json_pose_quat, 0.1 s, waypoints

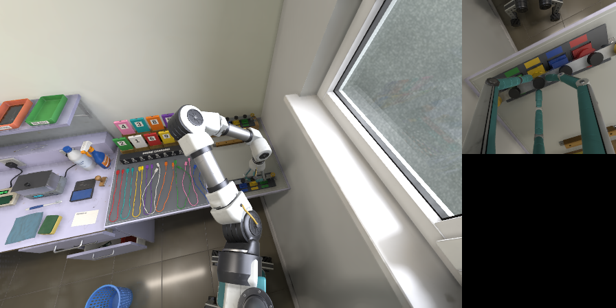R -3 -542 67, 0 0 -100, 80 -60 0, 33, tips 0 -23 200, 20 11 200, -20 11 200. Base. Head -84 56. Camera 81 -81 997, 6 -55 -83, -99 -11 0
{"arm": {"position": [-0.003, -0.542, 0.067], "rotation": [0.000, -0.893, -0.450, -0.002], "gripper": 0.033, "thumb": [0.000, -0.023, 0.200], "index": [0.020, 0.011, 0.200], "middle": [-0.020, 0.011, 0.200]}, "base": [0.000, 0.000, 0.000], "head": [-1.463, 0.978]}

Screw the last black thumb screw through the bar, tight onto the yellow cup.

{"arm": {"position": [-0.004, -0.542, 0.066], "rotation": [-0.001, -0.687, -0.726, 0.004], "gripper": 0.022, "thumb": [0.000, -0.017, 0.200], "index": [0.015, 0.009, 0.200], "middle": [-0.015, 0.009, 0.200]}, "head": [-1.447, 0.977]}
